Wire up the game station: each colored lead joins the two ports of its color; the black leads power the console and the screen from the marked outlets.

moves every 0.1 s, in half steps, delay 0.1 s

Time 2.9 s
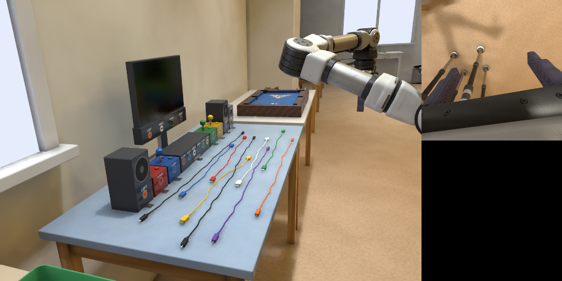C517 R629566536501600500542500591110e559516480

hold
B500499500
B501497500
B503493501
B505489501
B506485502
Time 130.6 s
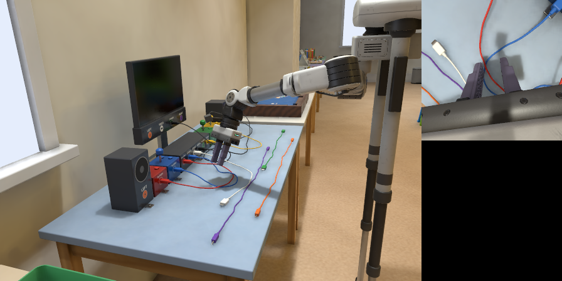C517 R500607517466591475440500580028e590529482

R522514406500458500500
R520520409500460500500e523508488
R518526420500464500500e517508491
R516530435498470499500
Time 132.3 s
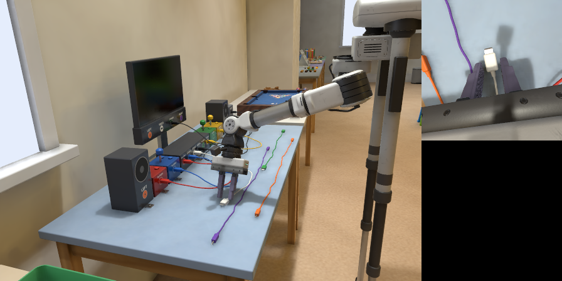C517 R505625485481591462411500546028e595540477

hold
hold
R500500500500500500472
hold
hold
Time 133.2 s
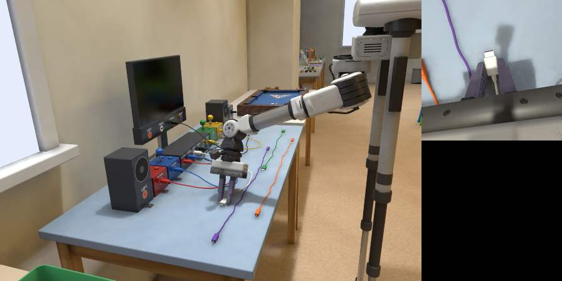C517 R505626485481591462411500546019e595541478

R500482504500502500500
R498460508500506500500
R494438517500516500500
R491424530500524500500e512454503
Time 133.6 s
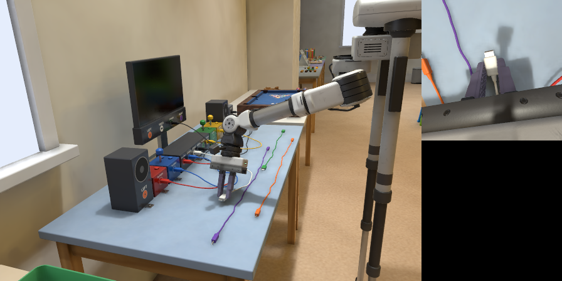C517 R504621486480591463413500548019e595539477

R485418552500530500500e505450508
R482422573500534500500e496454511
R479436593500536500500e485466514
R478452601500536500500e476474516
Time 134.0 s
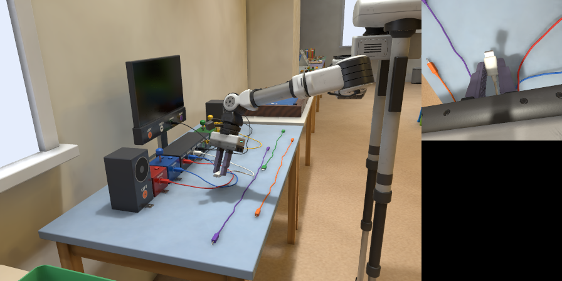C517 R501605498472591468425500567019e597529479

R479466609500536500500e467480520
R478472613500536500500
R477474615500536500500
R477474615500536500500e454494526
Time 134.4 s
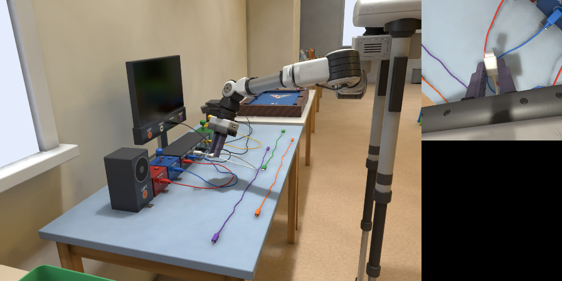C517 R497597520464590476445500584019e590525483

R478476613500536500500e451492531
R477476612500536500500e453490532
R477476612501536498500e450492535
R475476611501536498500e448496539
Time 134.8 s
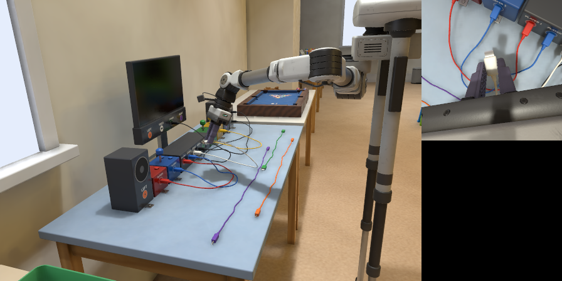C517 R492592544460591486468501595019e580523489

R464478609502536501500e443504545
R453482605502536501500e439510550
R436490594500536500500e436518555
R422496583500536500500e436526559
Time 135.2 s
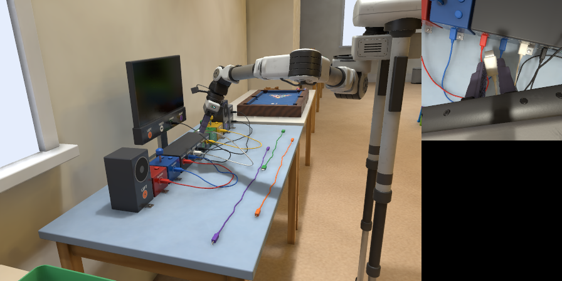C517 R484588566458591497494500600019e568524498

R408504571501536503500e439530562
R400508557501536503500
R404510543499532502500
R414510530500528500500
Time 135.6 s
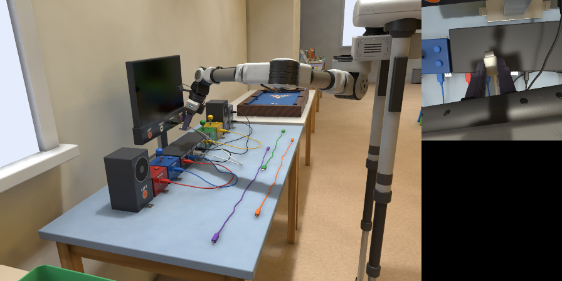C517 R465589580459591508520500598019e555530511

R436510520502520501500
R458506512501514503500e482512529
R478502505e490502517
hold
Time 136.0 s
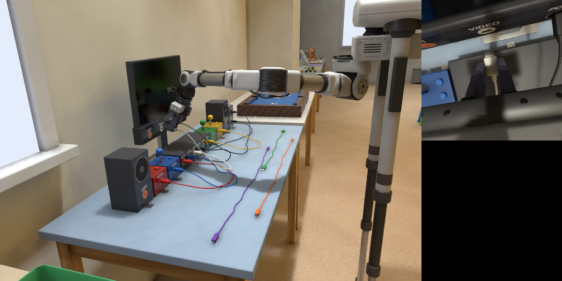C517 R453591584460591514533500594019e548536521

hold
hold
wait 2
R489498507
R477496514
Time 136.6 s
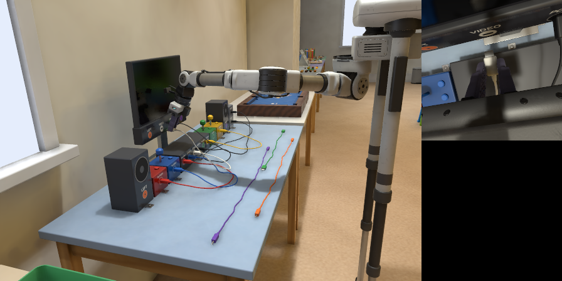C517 R452591584460591514533500594019e548536522

R474498517
R477498512
R480498509
R482498506501500503500
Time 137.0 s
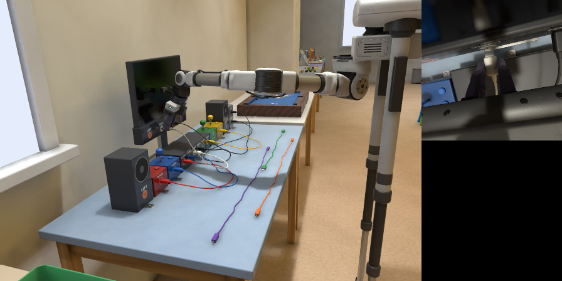C517 R448591587460591514533500594019e545537527

R482500506
R477500507501500505500
R473500510
R470500510503500507500
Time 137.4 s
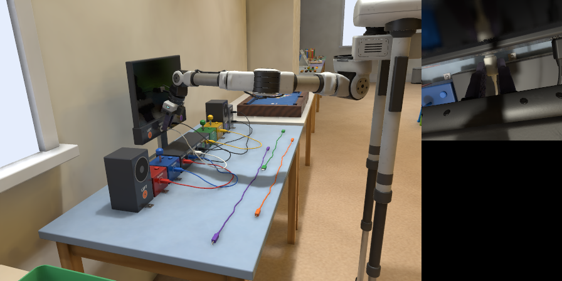C517 R446590588460591514533500594019e544538531

hold
hold
R484500504
R490500501501500505500
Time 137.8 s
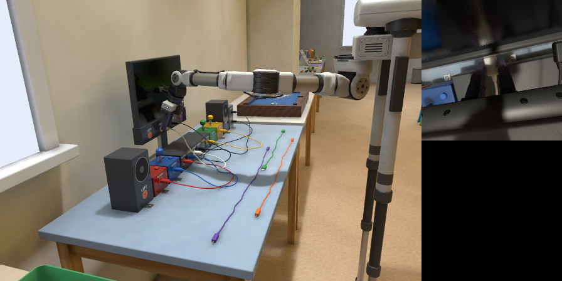C517 R445590588461591514533500594019e543539532

R497500501e502492492
R501500498501500503500
R503500499
hold
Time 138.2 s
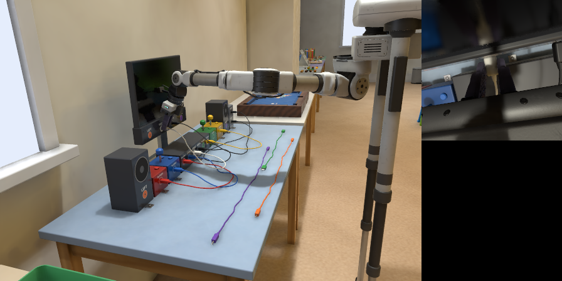C517 R445590588460591514533500594019e544538531

hold
R503500499500500500512
hold
hold
hold
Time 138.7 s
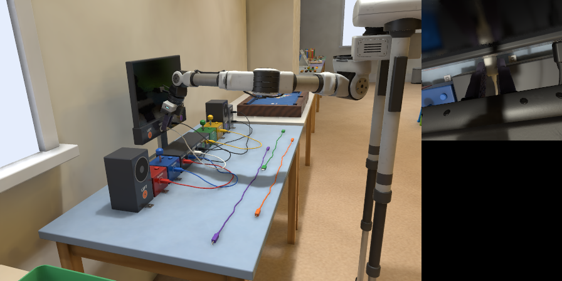C517 R445590588459590514533500594019e544538530

hold
hold
R501498498
R512488496
R528476492500498500495
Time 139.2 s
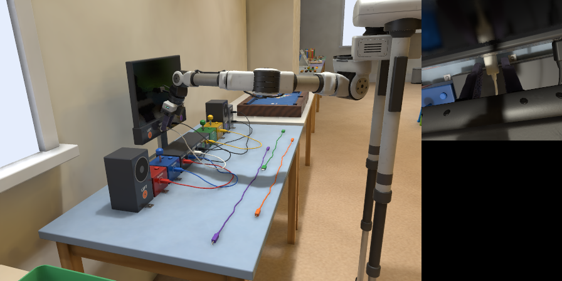C517 R445590588459590514533500594031e544538530

R547470484500488500500
R561470476500478500500e530458450
R576478471500468500500e537452447
R587488468501462498500e540452449
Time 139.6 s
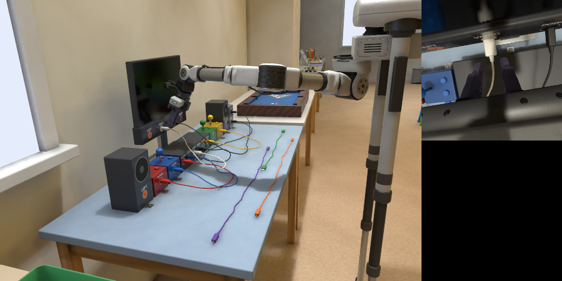C517 R454585585458590511525500597026e549532522

R592500467501460498500
R591510466499458497500
R591516469499458497500
R592522472501460498500e532474470
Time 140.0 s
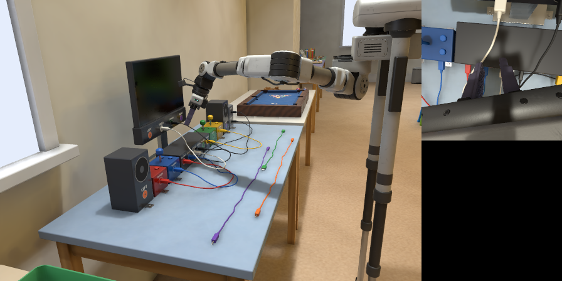C517 R472584578457590499498500600026e557524512

R592526472501460498500e527496467
R592528472499458497500e519516469
R589530472499458497500e516516474
R587532476500460500500e516502482
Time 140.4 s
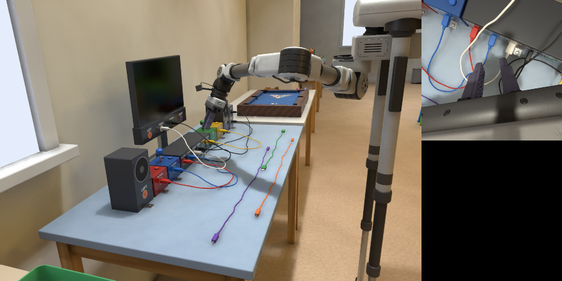C517 R491589572459590487469500595026e563523505

R589534477500460500500e515500483
R591536478501458498500e512500488
R589536477501458498500e510504487
R589536477499460497500e506508490
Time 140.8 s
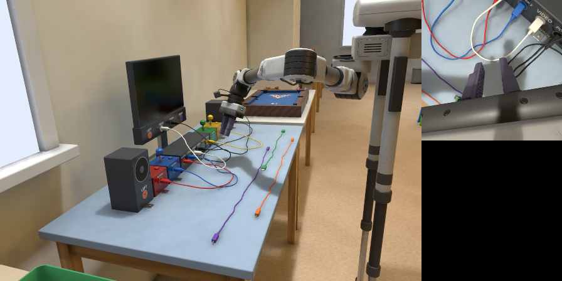C517 R510595567465590476443499582026e566523501

R588538478498460499500e502510492
R588540478500458500500e502512492
R586542477501458498500e502518492
R583544478501460498500e502526489
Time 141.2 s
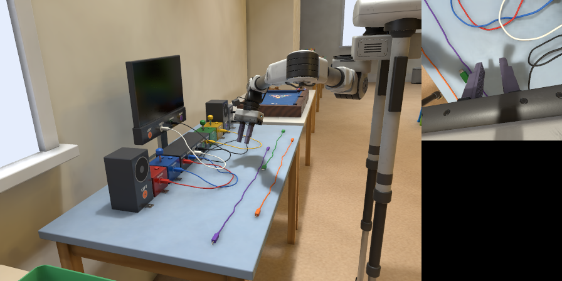C517 R528603563473590467422499562026e567525499

R574544482501464498500e500526493
R562542486500468500500
R544534489500476500500
R527524493500484500500
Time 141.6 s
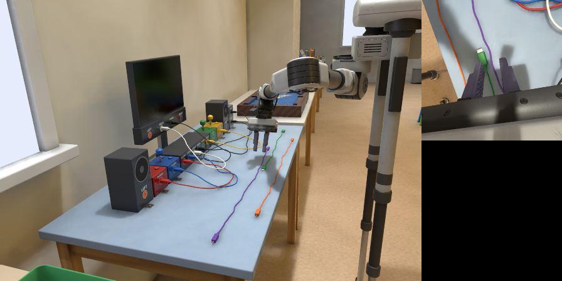C517 R544612559483591461408499540026e567530497

R514512497
hold
hold
hold
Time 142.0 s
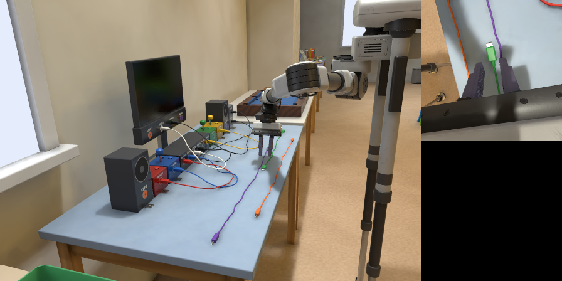C517 R547615558485591460406499533026e567533497

R496514491
R494530482501498498500
R494538480
R493538481
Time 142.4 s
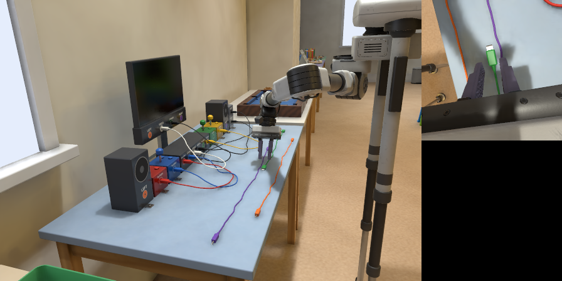C517 R547619556487591460405500532026e568534496

R493532484e503510499
R496524488
R499514495
hold
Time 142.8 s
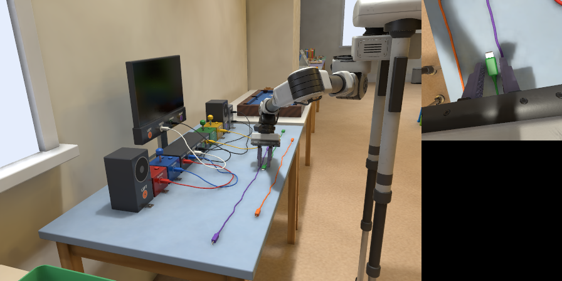C517 R546625553487591460405500532026e568537494

hold
R500500500498500499474
hold
hold
hold
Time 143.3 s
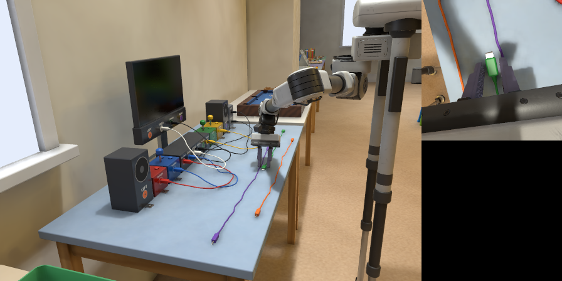C517 R546625553487591460405501532025e568537495

hold
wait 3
R503494514
R507486527
R505476531500506500500
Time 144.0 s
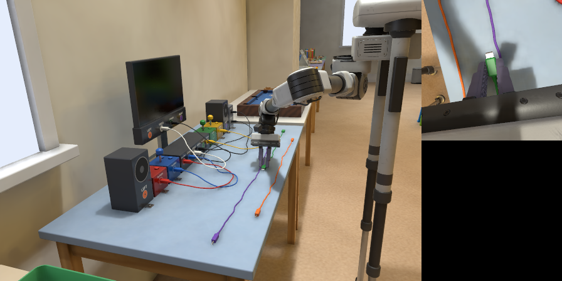C517 R546625554487591460405501532016e568537495

R502468524500512500500
R494458522500520500500
R487452522500528500500
R473458528500536500500e497464512
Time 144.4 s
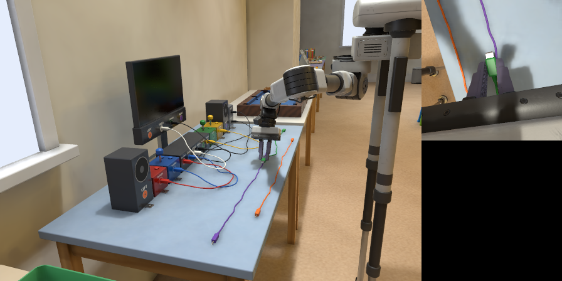C517 R546618559484591461408501540016e565535498

R464468537500538500500e491470515
R455478543500538500500e484480523
R453486546502540501500
R451490545502540501500
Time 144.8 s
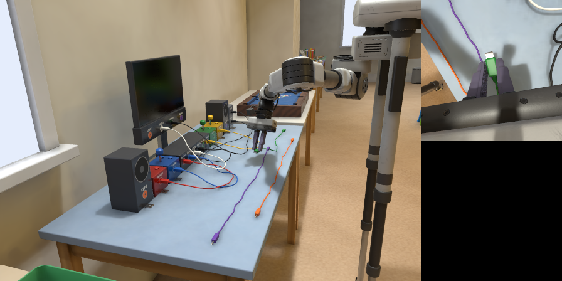C517 R539611566474591467422501562016e563529501

R451494545500540500500
R451498545500538500500e483496520
R451500545500538500500
R451498545501540503500
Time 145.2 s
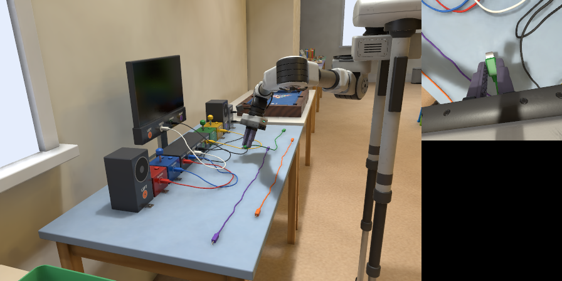C517 R529610576466591475442501582016e560529506

R451500545502540501500
R451500545500538500500e487502513
R451500545500538500500e487500518
R451500545500540500500e488502516
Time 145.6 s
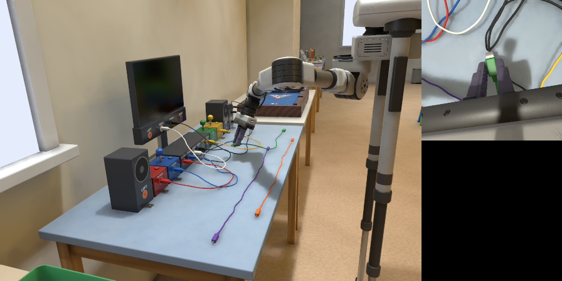C517 R519610585461591486467500594016e557529509

R451504543502540501500e489508514
R451506543502538501500
R449508542502538501500
R448514539500540500500
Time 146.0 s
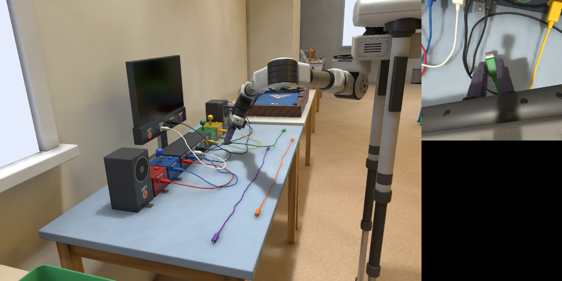C517 R509611594458591498495500600016e554530512

R450518535499538502500e487518513
R456520527499534502500e489512514
R463522522500530500500
R473518514502522501500
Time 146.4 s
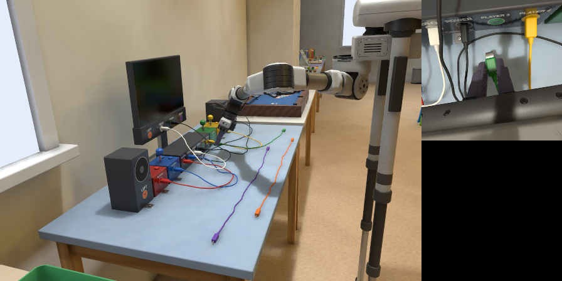C517 R499614602459591509521501598016e552534516

R484514507502514501500
R492506502
R497502501500502500500
hold
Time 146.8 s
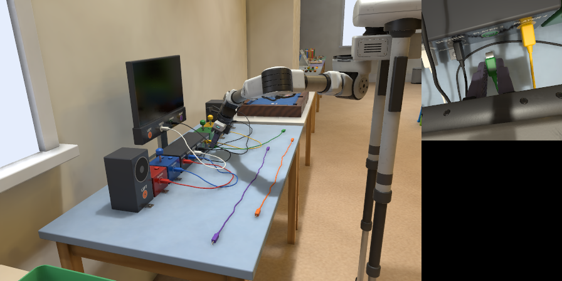C517 R494617604460590514533500595016e551537516

hold
R489498510
R480496518
R476496520500502500500
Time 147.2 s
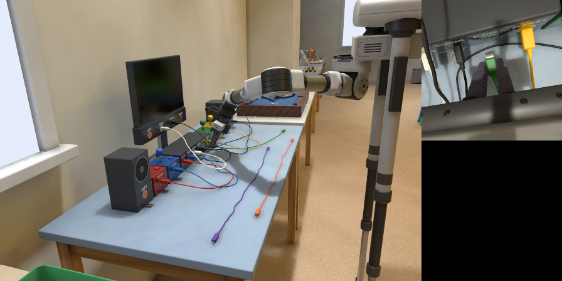C517 R493617605460590514533500595016e550537517

R477498514
R480498509
R484498507
R484500504501500503500e496494511
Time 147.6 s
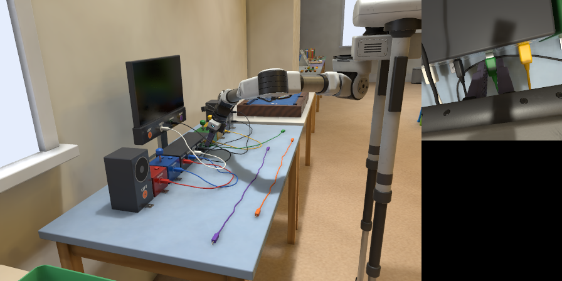C517 R489617608460591514534500594016e548538520

R480500506e494496513
R474500508501500505500
R470500510
R476500509503500507500
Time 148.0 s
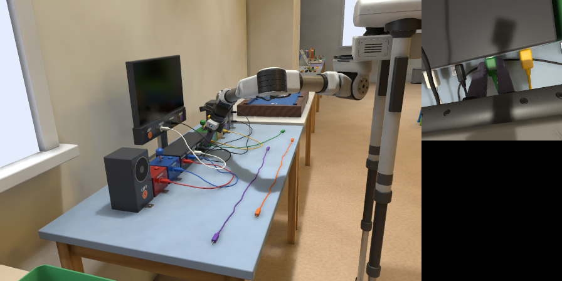C517 R487617608460591514533500594016e548538522

hold
R485500505503500507500
R492500502502500504500
R498500499
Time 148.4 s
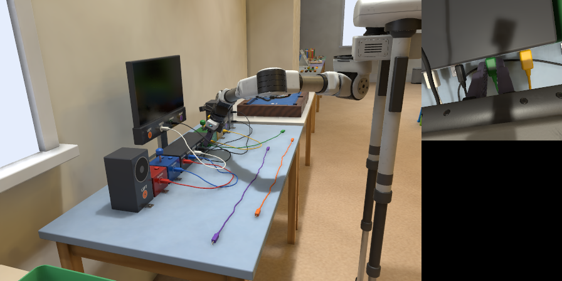C517 R487617608460591514533500594016e547538522

R504500498502500501500
hold
hold
R504500498500500500512
hold
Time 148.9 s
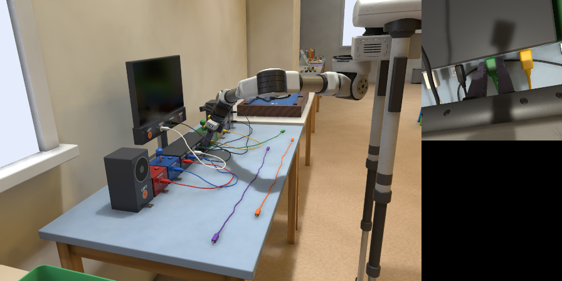C517 R487617608459590515533500594016e548538522

hold
R504500498498500499500
hold
hold
R503498499
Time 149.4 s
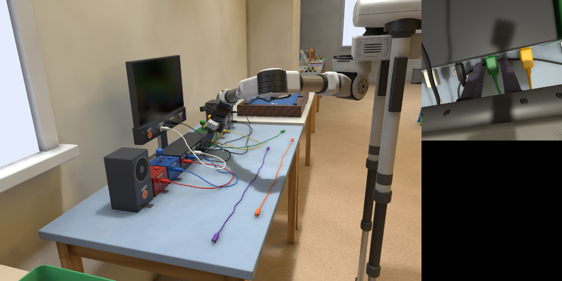C517 R487617608460590514533500594028e548538521

R514488497
R526476492500502500500
R540464492500510500497e519472472
R552458494500520500500e525466466
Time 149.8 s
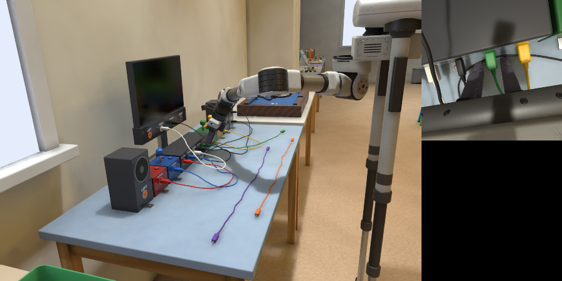C517 R490614607460590514534500594028e549537520

R567458505500530500500e526466469
R578462517500536500500e524472472
R584470532498538499500e515478483
R584478544499538497500e506486494
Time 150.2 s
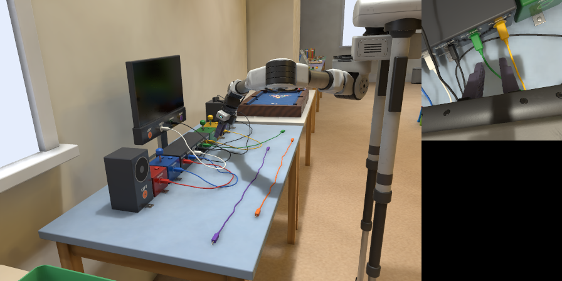C517 R503606608463590522551500586025e554530513

R582488554501540498500e497494510
R579494559500540500500e490500517
R577500563500540500500e483500527
R575502562501538498500
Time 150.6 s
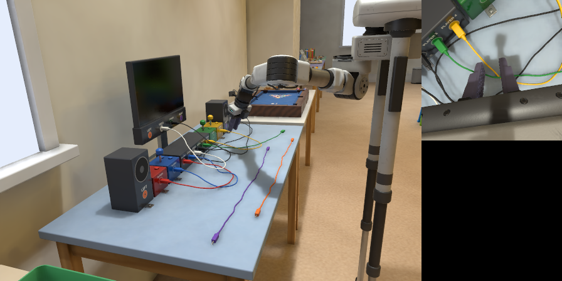C517 R520602618470590531573501568025e554528514

R575500562501538498500
R577500563500538500500
R577500563500538500500e477502547
R575500562500540500500e477502549
